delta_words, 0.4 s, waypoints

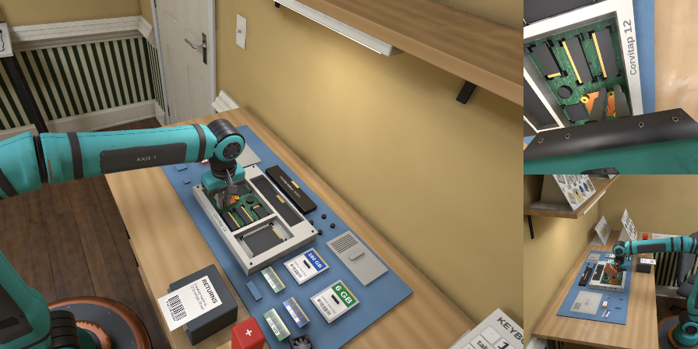R -53 694 634, 0 100 0, -84 0 -54, 13. Base. Camera 743, 6 67 74, 100 -8 0

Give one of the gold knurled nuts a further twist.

R left 1 cw 22 close 6
